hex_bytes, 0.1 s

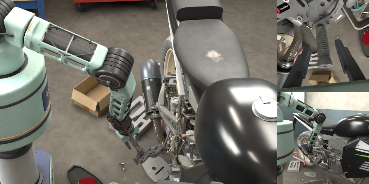R 36 1418 1254, 30 94 18, -75 35 -56, 46. Camera 1771, 2 66 75, 100 -4 0

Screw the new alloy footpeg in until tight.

80B8048068018DA7FA6D1
